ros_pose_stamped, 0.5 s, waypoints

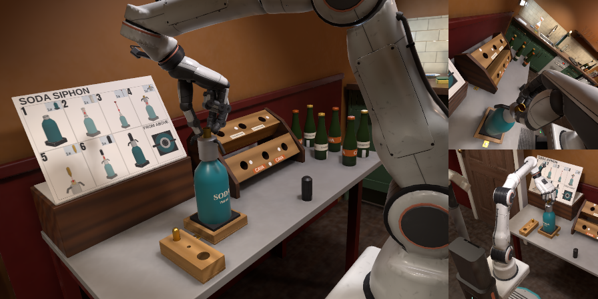R 583 -13 1059, 0 -2 -100, -19 -98 2, 19, tips 21 45 177, 34 85 178, 9 87 178, -14 61 79, -31 59 72. Base. Camera -41 544 1278, 67 -67 -32, -72 -69 -8
pose: {position: {x: 0.5834, y: -0.0130, z: 1.0588}, orientation: {x: 0.995, y: -0.096, z: 0.003, w: 0.010}}
gripper: {position: 0.0192}
thumb: {thumb_x: 0.0209, thumb_y: 0.0452, thumb_z: 0.1769}
index: {index_x: 0.0338, index_y: 0.0847, index_z: 0.1780}
middle: {middle_x: 0.0087, middle_y: 0.0868, middle_z: 0.1782}
ring: {ring_x: -0.0143, ring_y: 0.0615, ring_z: 0.0791}
little: {little_x: -0.0313, little_y: 0.0595, little_z: 0.0720}
base: {forward: 0.0000, left: 0.0000, turn_left: 0.000}

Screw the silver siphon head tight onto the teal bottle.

pose: {position: {x: 0.5818, y: -0.0126, z: 1.0597}, orientation: {x: 0.939, y: 0.343, z: -0.005, w: -0.017}}
gripper: {position: 0.0323}
thumb: {thumb_x: 0.0209, thumb_y: 0.0393, thumb_z: 0.1769}
index: {index_x: 0.0338, index_y: 0.0927, index_z: 0.1780}
middle: {middle_x: 0.0087, middle_y: 0.0928, middle_z: 0.1782}
ring: {ring_x: -0.0139, ring_y: 0.0582, ring_z: 0.0866}
little: {little_x: -0.0304, little_y: 0.0566, little_z: 0.0781}
base: {forward: -0.0001, left: 0.0000, turn_left: 0.000}
